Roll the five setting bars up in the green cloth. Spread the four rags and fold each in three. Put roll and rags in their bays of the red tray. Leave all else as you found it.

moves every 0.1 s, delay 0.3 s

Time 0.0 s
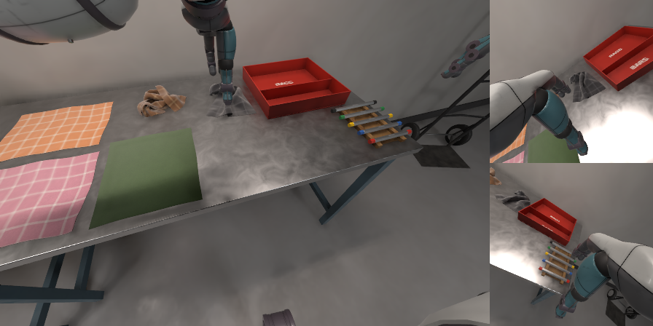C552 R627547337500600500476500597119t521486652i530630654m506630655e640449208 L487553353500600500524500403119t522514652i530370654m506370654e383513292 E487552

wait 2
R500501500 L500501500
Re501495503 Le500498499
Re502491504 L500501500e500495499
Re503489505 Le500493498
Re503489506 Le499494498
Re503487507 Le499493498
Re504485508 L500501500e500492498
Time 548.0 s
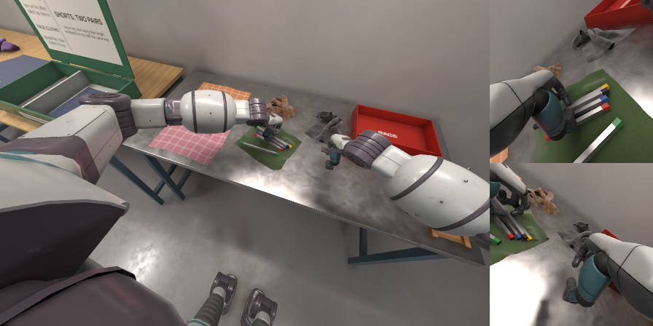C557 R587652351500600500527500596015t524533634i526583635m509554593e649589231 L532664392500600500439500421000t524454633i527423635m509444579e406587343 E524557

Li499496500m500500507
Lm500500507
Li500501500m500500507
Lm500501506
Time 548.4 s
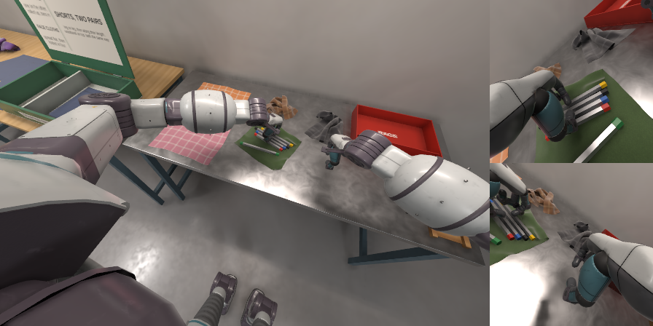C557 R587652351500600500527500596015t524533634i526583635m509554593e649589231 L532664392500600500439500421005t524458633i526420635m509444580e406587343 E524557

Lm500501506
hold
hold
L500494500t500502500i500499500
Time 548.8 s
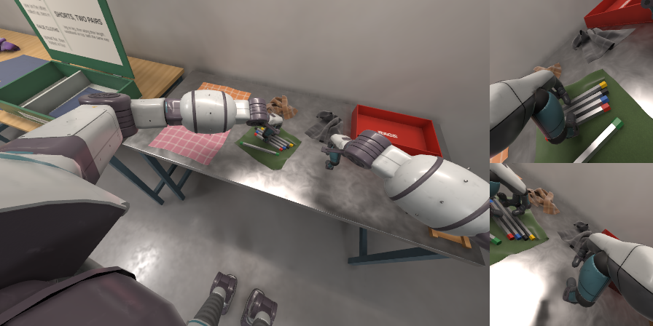C557 R587652351500600500527500596015t524533634i526583635m509554593e649589231 L532664392500600500439500421011t524464633i526419635m509445589e406587343 E524557

L500488500e499492504
L500486500
L499488499
L497492497500498501500
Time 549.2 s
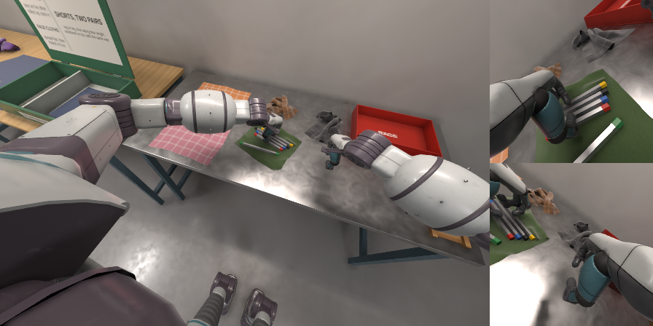C557 R587652351500600500527500596015t524533634i526583635m509554593e649589231 L532663392500600500439500421012t524464633i526419635m509446593e406587343 E524557

L493497494500496501500
L488502488500494500500
L483502484500492500500
L480502481500490500500
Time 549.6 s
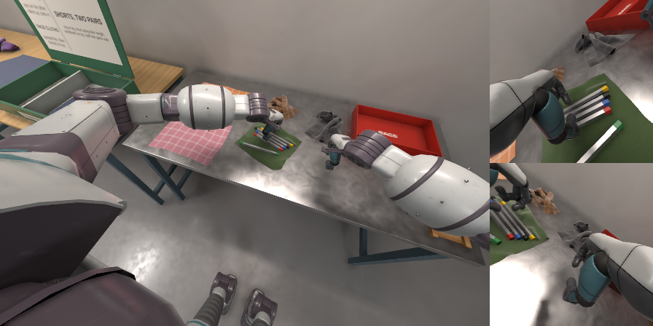C557 R587651351500600500527500596015t524533634i526583635m509554593e649589231 L532658392500600500440500420014t524466633i526418635m509446593e404584344 E524557

L479503480500489500500
L480504480500490500500e486502491
L481504483500491501500e488500493
L486504487500493501500
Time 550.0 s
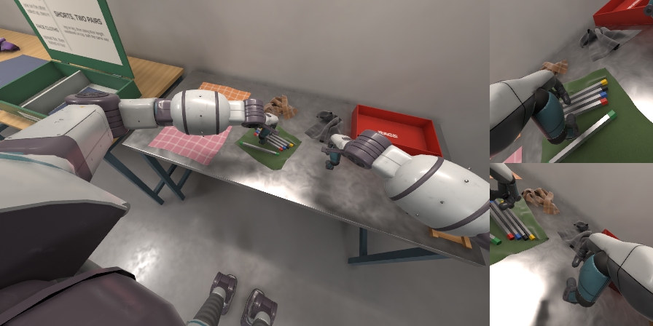C557 R587651351500600500527500596015t524533634i526583635m509554593e649589231 L525659385500600500449500414014t524466633i526418635m509446593e399586340 E524557

L491506490499495501500
L496507495
L499509499500499500500
L500512500
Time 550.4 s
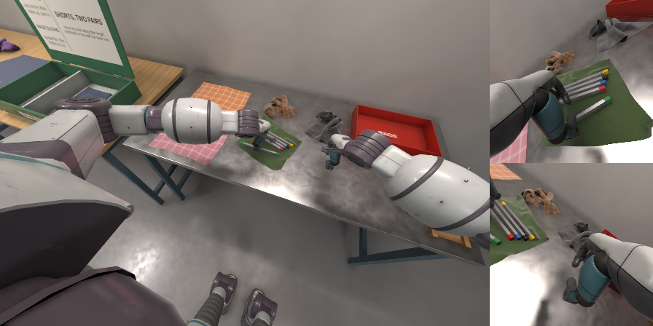C557 R587652351500600500527500596015t524533634i526583635m509554593e649589231 L519660379500600500460501408014t524466633i526418635m509446593e394587337 E524557

L500513500
L500511500
L500508500
L500504500
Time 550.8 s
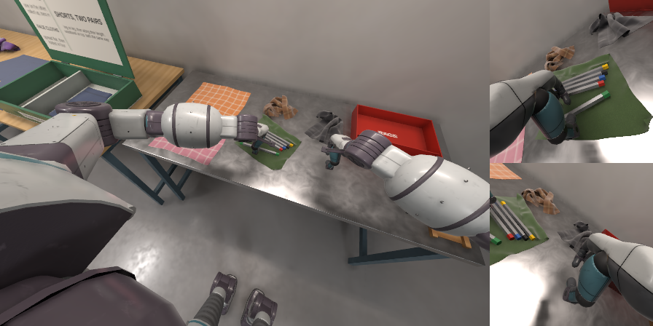C557 R587652351500600500527500596015t524533634i526583635m509554593e649589231 L517664377500600500463500407014t524466633i526418635m509446593e393589336 E524557

L500502500
hold
hold
hold
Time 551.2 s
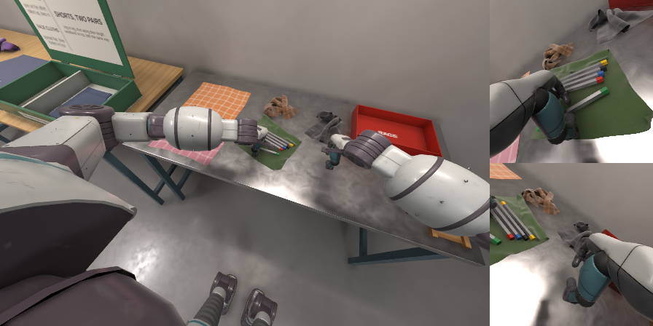C557 R587652351500600500527500596015t524533634i526583635m509554593e649589231 L517668377500600500463500407014t524466633i526418635m509446593e394591335 E524557

L500501499t500499500i500501500
Lt500496500i500505500
hold
Lt500496500i500505500
Li500505500
Li500505500
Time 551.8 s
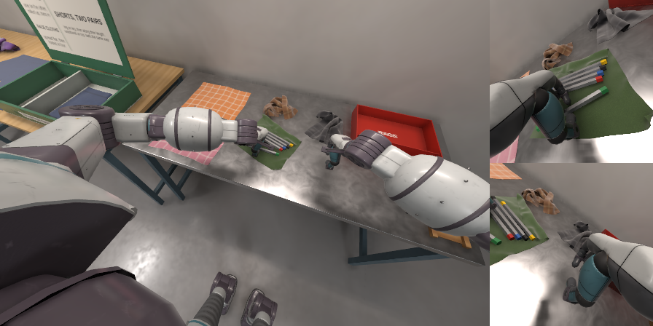C557 R587652351500600500527500596015t524533634i526583635m509554593e649589231 L517668377500600500463500407012t524465633i526419635m509446593e394591335 E524557

Lt500498500i500505500
Lt500497500i501505500
Lt500501500i500501500
Lt500498499i500503499m500500499
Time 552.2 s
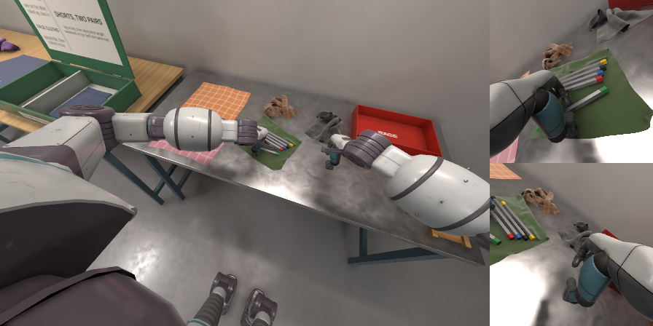C557 R587652351500600500527500596015t524533634i526583635m509554593e649589231 L517668377500600500463500407006t524461633i527425635m509446593e394591335 E524557

Lt501496499i501504498m500500496
Lt501495499i501505498
Li501504498m500500496
Lm500500496
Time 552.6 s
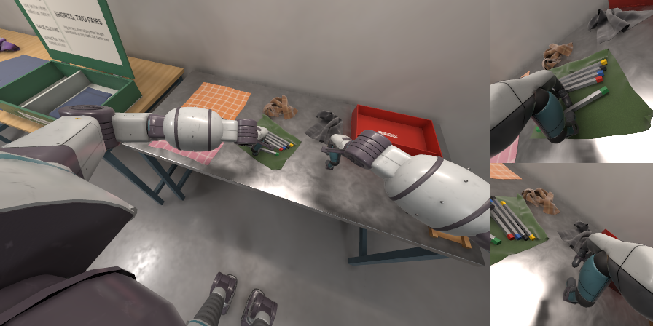C557 R587652351500600500527500596015t524533634i526583635m509554593e649589231 L517668377500600500463500407004t524461633i527428636m509446593e394591335 E524557

L500500500m500500496
hold
hold
L500498500
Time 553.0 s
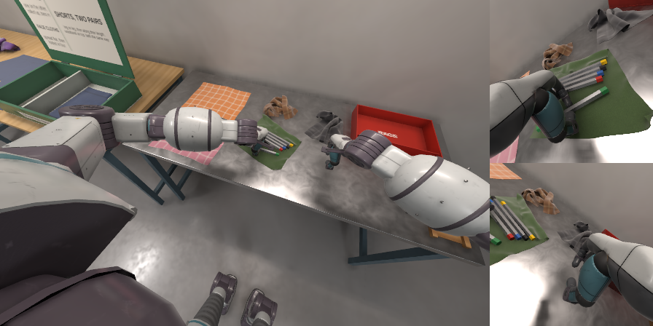C557 R587652351500600500527500596015t524533634i526583635m509554593e649589231 L517668377500600500463500407002t524460633i527429635m509446588e394591335 E524557

L500495500
L500492501
L500491501t500496499i500504499
L500489501t500496498m500500499e499492504
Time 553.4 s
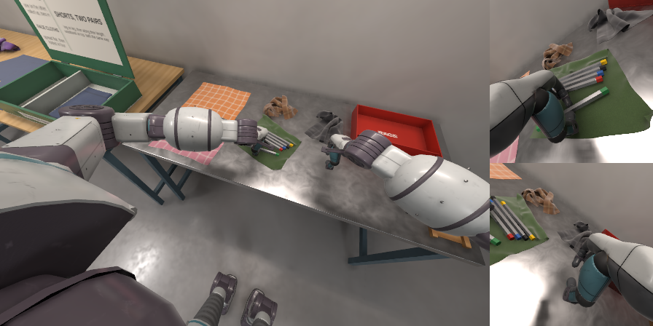C557 R587652351500600500527500596015t524533634i526583635m509554593e649589231 L517668377500600500463500407002t524460633i527429635m509446585e394591335 E524557

L500488500t500495498i501505498m500499498
L500488500t500494497i501506497m500499497
L500491500i501507497m500500497
L500493501t500493497m500500497
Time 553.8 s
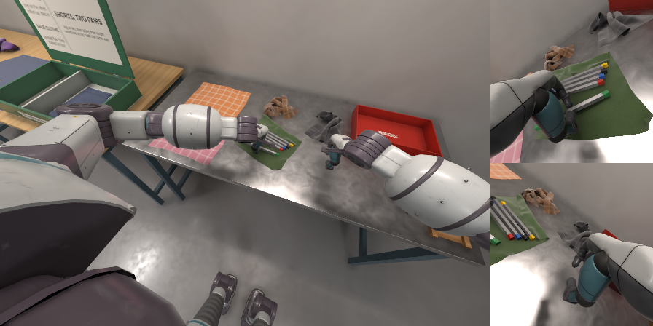C557 R587652351500600500527500596015t524533634i526583635m509554593e649589231 L517665377500600500463500407001t524459633i527429635m509446585e393589336 E524557

L501495501
L502497502500502500500
L505498504500504500500m500499498
L507499506500506500500
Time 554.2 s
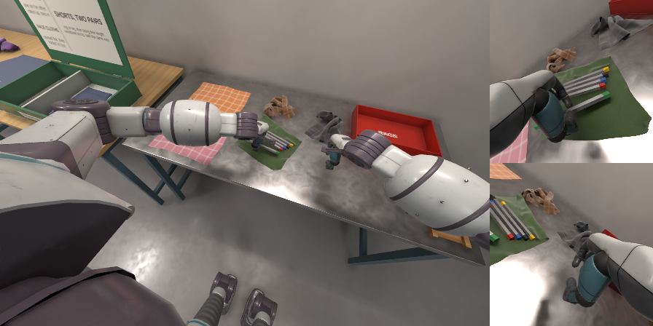C557 R587652351500600500527500596015t524533634i526583635m509554593e649589231 L517660377500600500463500407000t524458633i527430636m509445581e393587336 E524557

L510499507500508500500
L512500507500510500500
L513500508500511500500
L513500508500511500500
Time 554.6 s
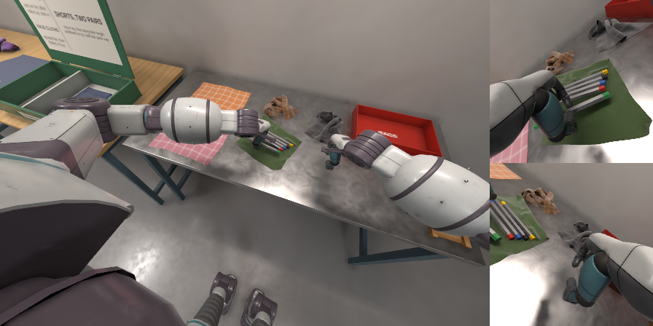C557 R587652351500600500527500596015t524533634i526583635m509554593e649589231 L519659379500600500458500409001t524458633i527430636m509444579e394586337 E524557

L512499508500510499500
L509499506500508499500
L506499505500506499500
hold
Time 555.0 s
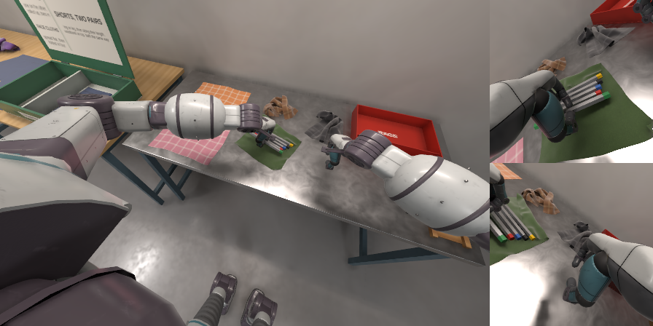C557 R587652351500600500527500596015t524533634i526583635m509554593e649589231 L523659381499600500447500415001t524458633i527430636m509444579e397585339 E524557

L501500500500501500500
Lt501494498i502507496
hold
hold
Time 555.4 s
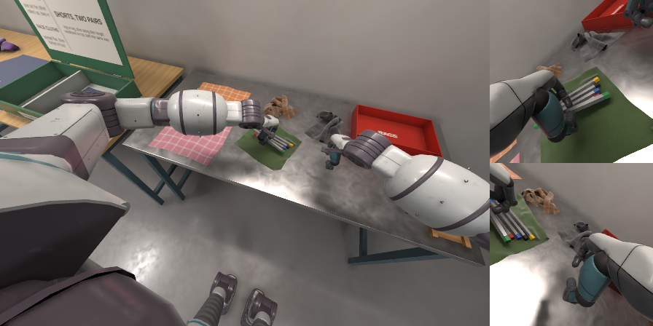C557 R587652351500600500527500596015t524533634i526583635m509554593e649589231 L527659384500600500438500422001t524458633i527430636m509444579e398584341 E524557

L500502500e501497501
L500504500
L500506501
L500508500
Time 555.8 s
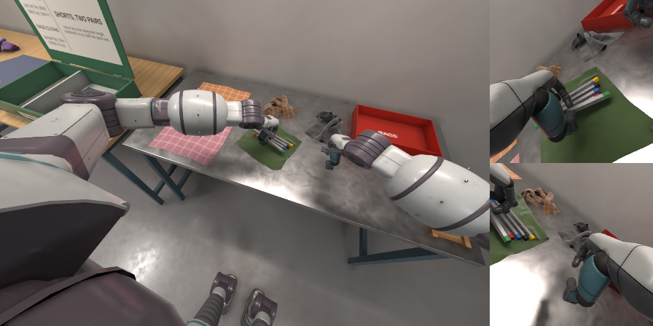C557 R587652351500600500527500596015t524533634i526583635m509554593e649589231 L527659384500600500438500422001t525458634i528430636m509444579e398584341 E524557

L500507500
L501506500
L501506500
L500504500
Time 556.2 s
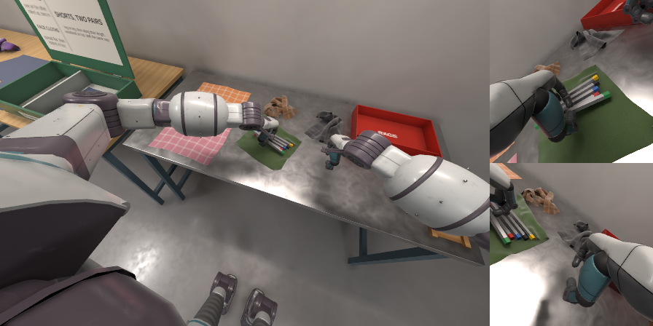C557 R587652351500600500527500596015t524533634i526583635m509554593e649589231 L527662384500600500438500422001t525458634i528430636m509444579e399585341 E524557

L500502500
hold
hold
Lt500497499i500504498
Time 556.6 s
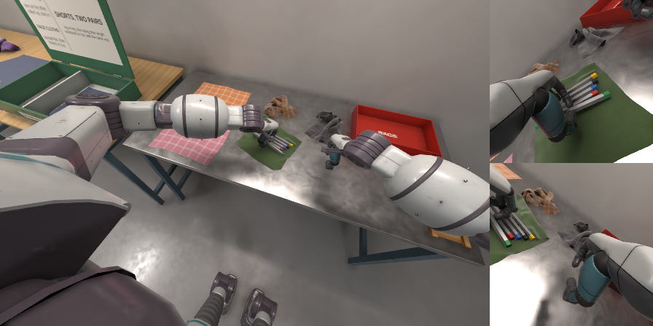C557 R587652351500600500527500596015t524533634i526583635m509554593e649589231 L527665384500600500438500422001t525458634i528430636m509444579e399586340 E524557

Lt500499500i500501500
Lt500501500i500499500
hold
Lt500502500i500498500
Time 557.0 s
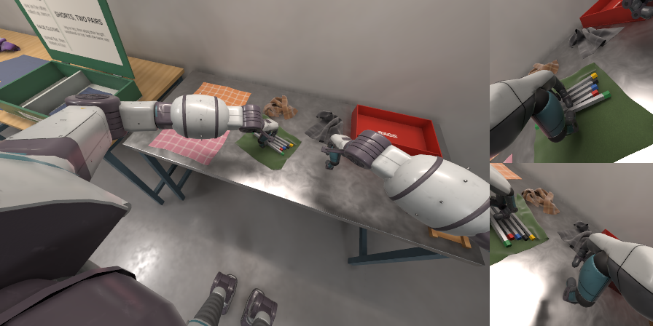C557 R587652351500600500527500596015t524533634i526583635m509554593e649589231 L527665384500600500438500422001t525458634i528430636m509444579e399586340 E524557

Li500498500
Lt500505500i499494500m500500501
Lt500507500i498488499m500501506
Lt500505499i498488499m500500507
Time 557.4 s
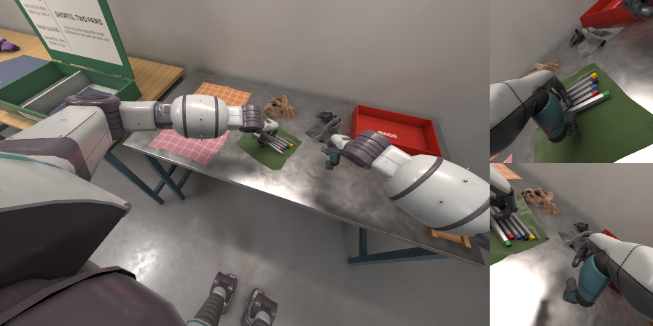C557 R587652351500600500527500596015t524533634i526583635m509554593e649589231 L527665384500600500438500422003t524459634i528429636m509444579e399586340 E524557

Lt500501499i498492499m500500507
Li499500500m500500507
Lm500501506
Lm500501505
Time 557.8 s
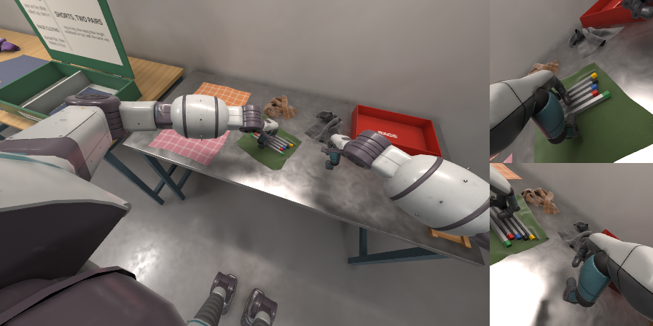C557 R587652351500600500527500596015t524533634i526583635m509554593e649589231 L527665384500600500438500422014t524465634i526419635m509445583e399586340 E524557

Li500502500m500501503
hold
hold
R495498504499501500500 L500493500
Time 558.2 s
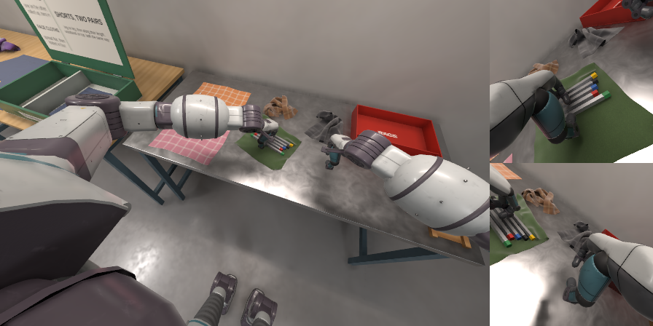C557 R587652351500600500527500596015t524533634i526583635m509554593e649589231 L527665384500600500438500422013t524465633i526418635m509445591e399586340 E524557

R490497509498502501500 L499486499
R484495513498503501500 L499482499
R480495515497504501500 L498483498
R477494518496505501500 L496485495
R476493521496506502500 L492488490499501501500
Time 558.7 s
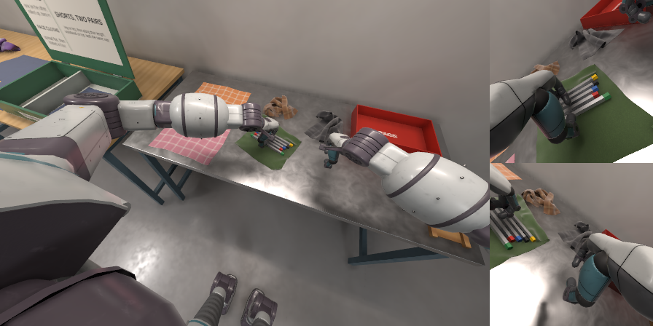C557 R585651353499600499529501596015t524533634i526583635m509554593e647589234 L527662384500600500438500422011t524464633i526419635m509446592e398585341 E524557

R474492522496506502500e481503537 L488491484e487490498
R473491522496506501500e480501538 L484491478498501501500
R474492521496506501500e478501536 L480492475498501501500
R475493520496506501500e477501533 L479493473498501501500
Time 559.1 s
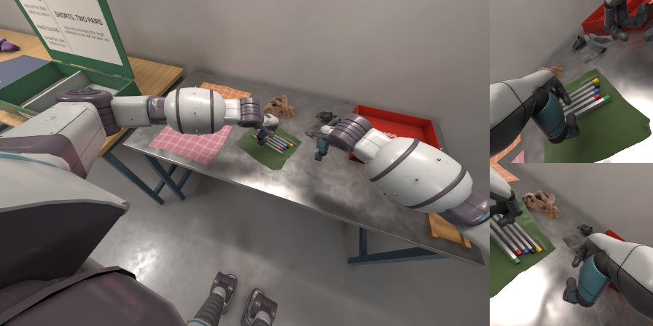C557 R576649360497600494535507593015t524533634i526583635m509554593e641592246 L525656382500600500437500422012t524464633i526419635m509446592e396582340 E524557

R478492518497505501500 L479494474498502501500
R480494515497504501500 L481495476498502502500
R485496512497503501500 L485496480
R489496510498502500500 L490497485
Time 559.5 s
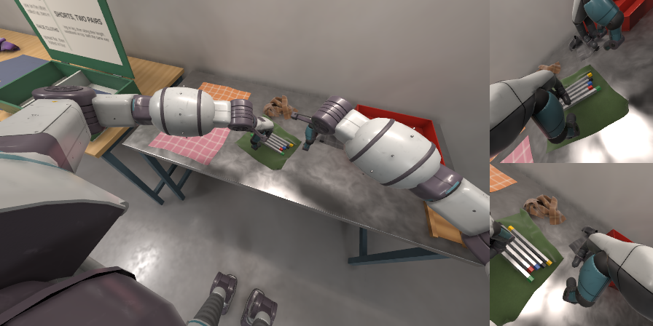C557 R565645368494599489543513589015t524533634i526583635m509554593e632593261 L518652371499600498436498423012t524464633i526419635m509446592e388578337 E524557

R495498505 L494499493499500501500
R498500501500501500500 L498499498
hold
hold
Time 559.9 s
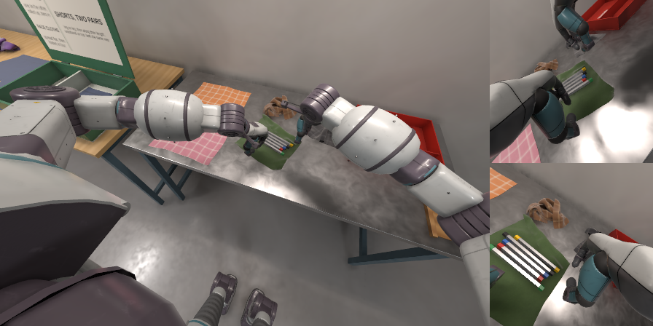C557 R558643373492598485547517587015t524533634i526583635m509554593e625593269 L511651363497600497435496424012t524464633i526419635m509446592e381576334 E524557

hold
Lt500503504i499495507m499500505
Lt500516516i499480517m499496524
Lt501535521i500462519m497471551
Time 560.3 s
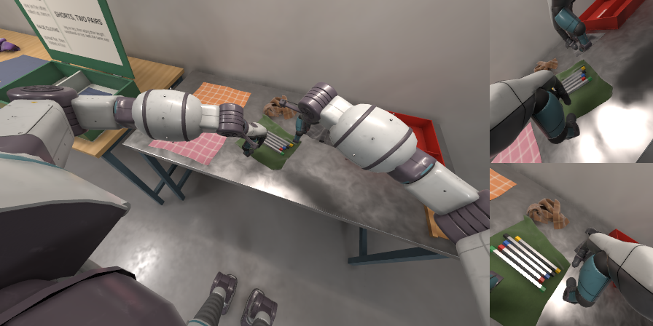C557 R557643374492598485548517586015t524533634i526583635m509554593e624593270 L510650362496600496435495424012t524464633i526419635m509446592e381576334 E524557

Lt499540515i503462511m497434555
Lt498532504i506472501m498436536
Lt497518498m500456511
Lm501478500
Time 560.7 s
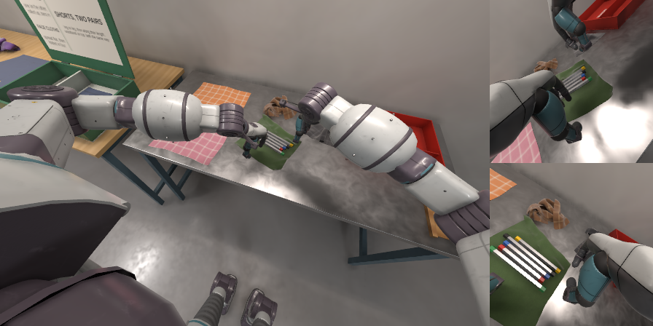C557 R558643374492598485548517586015t524533634i526583635m509554593e625593270 L510650362496600496435495424056t525488652i525390655m506434631e381576334 E524557

hold
hold
Rt501499501i499502503m500500501 Lm500498500
Rt501492510i499511513m499502514
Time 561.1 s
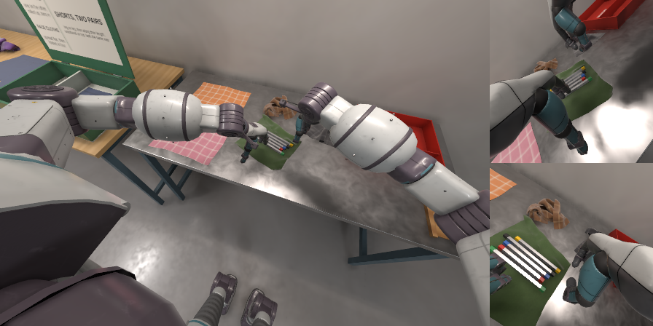C557 R558643374492598485548517586015t524533634i526583635m509554593e625593270 L510650362496600496435495424119t522513652i530371654m506374655e381576334 E524557

Rt501478518i500528519m498513538
Rt501466518i503537515m497548556
Rt498465509i505533505m498571546
Rt498475501i505516500m499563523
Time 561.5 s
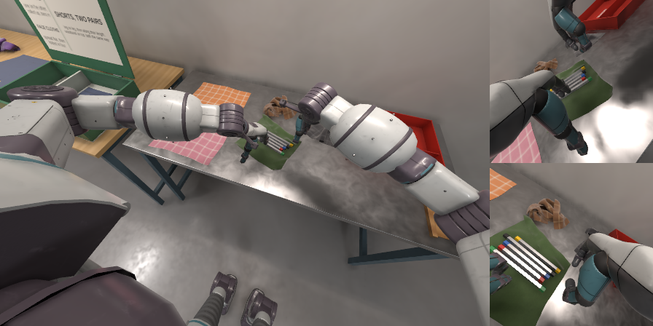C557 R558643374492598485548517586019t524531636i525587640m508554596e625593270 L510650362496600496435495424119t522513652i530371653m506370654e381576334 E524557

Rt497488499i503506500m500529504
Rt498494499i501503500m500512500
Rt499497499
hold
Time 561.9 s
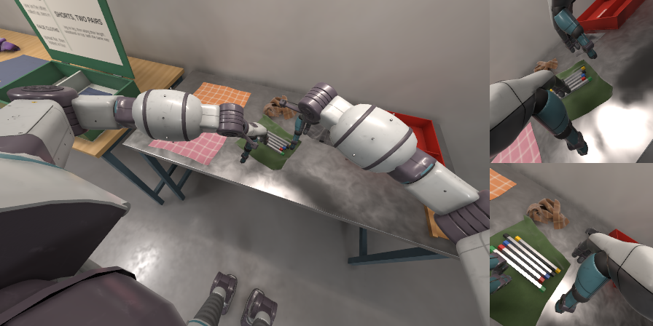C557 R558643374492598485548517586115t523490653i529627654m505624655e625593270 L510650362496600496435495424119t522513652i530371653m506370654e381576334 E524557

hold
hold
hold
hold
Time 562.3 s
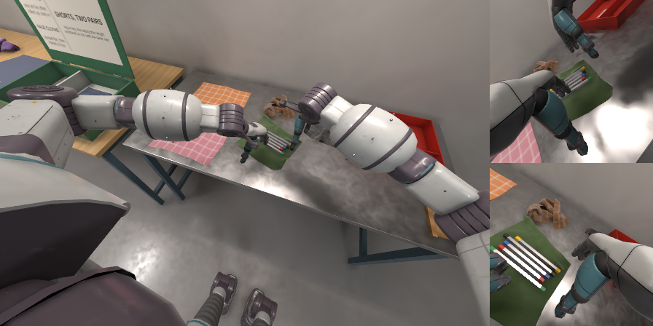C557 R558643374492598485548517586119t522487652i530629654m505630655e625593270 L510650362496600496435495424119t522513652i530371653m506370654e381576334 E524557

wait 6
R498501501 L499501502t500494501i500506501m500503500
R497502501500501500500 L497501504500501499500t500490501i500510501m500506500
R495503501 L495502506t500488501i500512501m500509500
R493504501500502500500 L494502508t499489500i500511500m500510500
R492504501500502500500 L494503509501501500500t499489500i500510500m500511500
R492505501500502500500 L493503510501501499500t499489500i500511500m500511500
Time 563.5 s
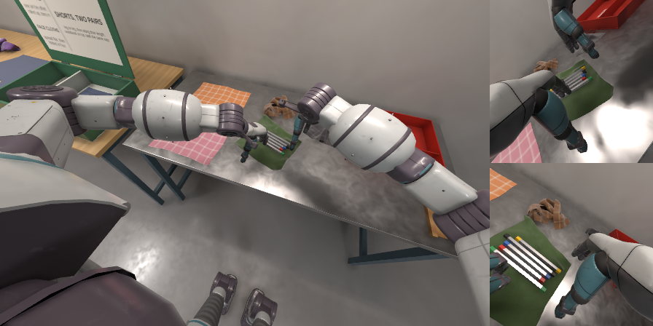C557 R557644374492598485548517586119t522486652i530628654m505630655e624594270 L510651363497600496435495425113t522508653i530377655m506372654e380576334 E524557

R491505502501503500500 L492503511501501499500t500489500i500511500m500511500
R490505502501503500500 L492503512501501499500t500488500i500511500m500511500
R490505502500503500500e493502506 L492503512t500489500i500510500m500511500
R490506502500503500500e493501507 L491503512501501499500t500497500i500505500m500512500
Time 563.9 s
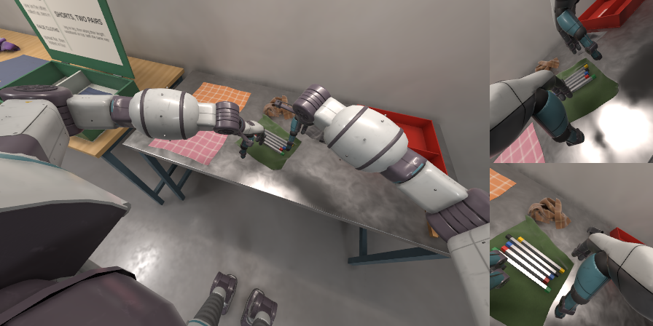C557 R554645374491598485550517585119t522486652i530628654m505630655e622595272 L508652366497600497434496425090t521496653i530389655m506384654e378575332 E524557

R491507502500503500500 L491504513501501499500t500498500i500504500m500505500
R491507501500503500500 L491505512501501499500t500498500m500505500
R490507501500503500500 L492504511501501499500
R490507501500503500500 L492504511501501499500t501496500i500504500m500503500
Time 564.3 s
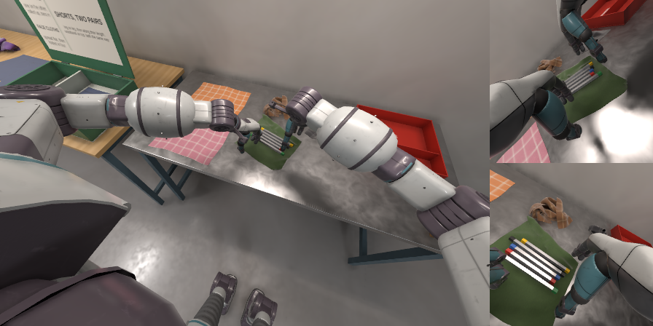C557 R550647375490599486554517582119t522486652i530628654m505630655e618596274 L504653372498600498432498426061t521482653i530403655m506399654e376573331 E524557

R492507501 L493505510t501500500i499500500m500501500
R493507501500502500500 L494505509501501499500t500499500i500499500e498495500
R494507501500502500500 L495505508i500498500e498496500
R495507501 L495504507
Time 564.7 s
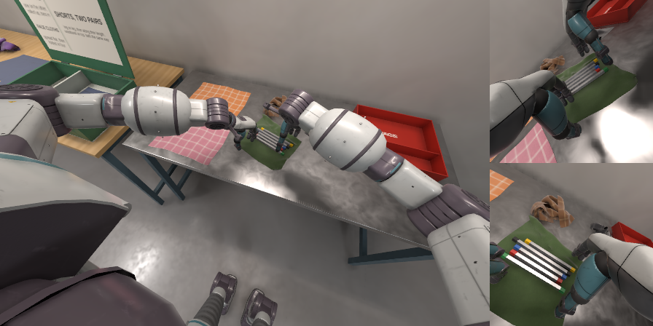C557 R546650376490598486557517580119t522486652i530628654m505630655e615598276 L501654376499600500431499427056t521481653i530404655m506404654e374572329 E524557

R497507501500501500500 L497505503
R498506501 L498505502
R499506500 L499506501
R500507500 L500507501
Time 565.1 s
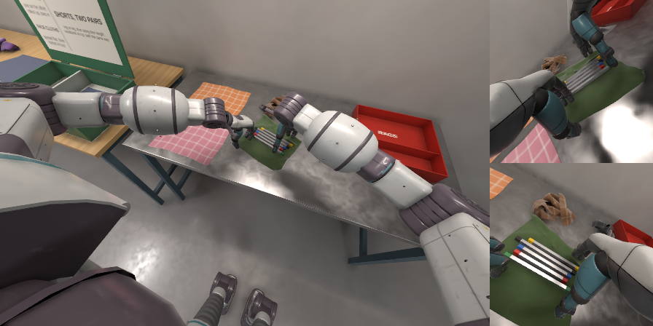C557 R543653376489598486560517578119t522486652i530628654m505630655e612600277 L498657380500600501431501428055t521480653i530404655m506404654e373571329 E524557

R500509500 L500509500
R500509500 L500510500
R499508500 L500510500
R500507500 L500508500
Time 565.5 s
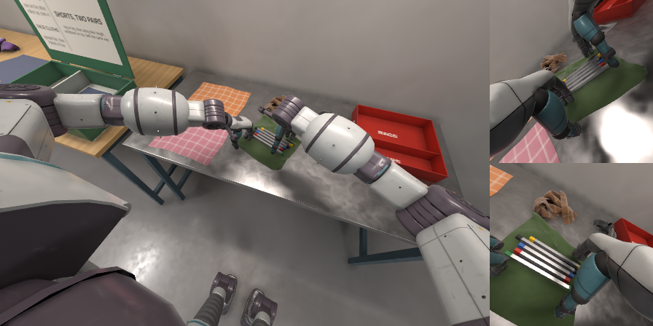C557 R543656376489598486560517578119t522486652i530628654m505630655e611602276 L498659381501600501431501428055t521480653i530404655m506404654e373572329 E524557

R500506500 L500506500
R500504500 L500504500
R501502502 L500504500
R503502504
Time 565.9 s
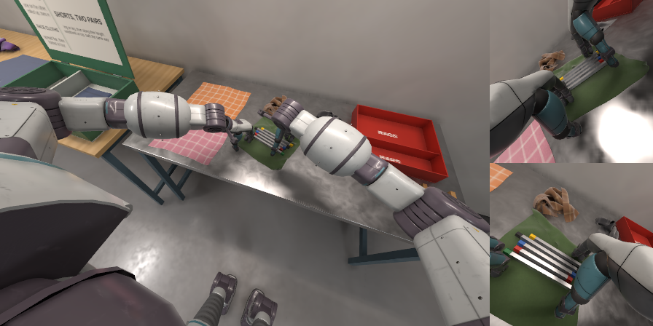C557 R543659376489598486560518578119t522486652i530628654m505630655e610603276 L498663381501600501431501428055t521480653i530404655m506404654e374574329 E524557

R507502508e501495503 Lm499499500
R509502511m501501499
R512502513 Lt501500500
R512502514m501502499
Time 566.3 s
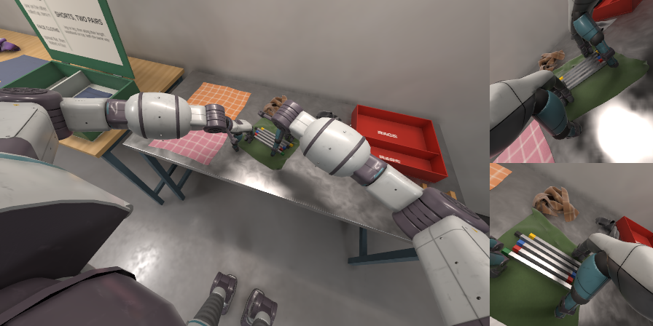C557 R543660377489599487560517578119t522486652i530628654m505630655e610603276 L498663381501600501431501428055t521480653i530404655m506405654e374574329 E524557

R514502516m500504500 Lt501500500
R513501516
R513501514m499505500 Lm501500500
R512502513
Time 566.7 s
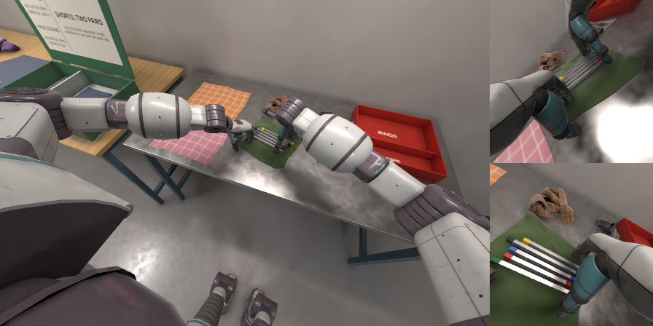C557 R547661382490599487560517578119t522486652i530628654m507628654e610602278 L498663381501600501431501428055t521480653i530404655m505404654e374574329 E524557

R510502511m499505500
R508502508e501495503
R505502505
hold
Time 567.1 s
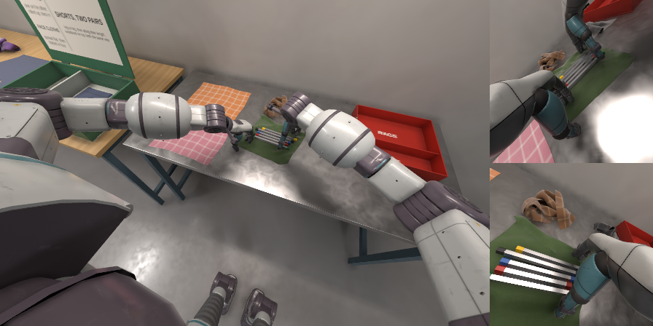C557 R552660388489599487560517578119t522486652i530628654m506629654e610600279 L498663381501600501431501428056t521480653i530404655m506404654e374574329 E524557

hold
hold
hold
hold
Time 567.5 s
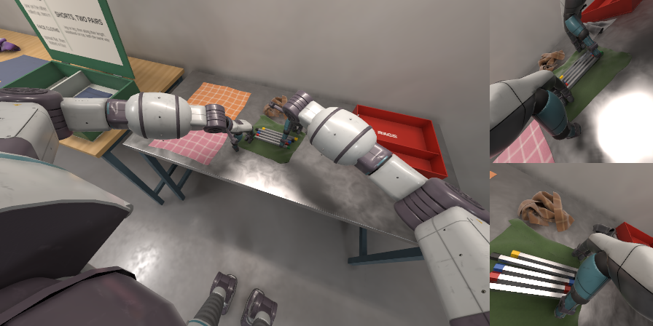C557 R554660390490599487560517578119t522486652i530628654m506631654e610599280 L498663381501600501430501428056t521480653i530404655m506404654e374574329 E524557

Li500501500
hold
hold
hold
Lt502500501
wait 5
Lt501501500
hold
Lt501501499
hold
hold
hold
Rm500502499 Lm499500500
hold
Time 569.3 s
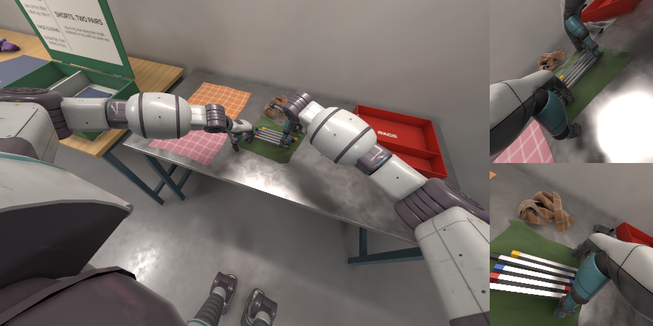C557 R554660390490599487560517578119t522486652i530628654m506631655e610599280 L498663381501600501431501428056t521480653i530405655m506404654e374574329 E524557

Lt501499501
Rm500502500
Lm500500501
hold
hold
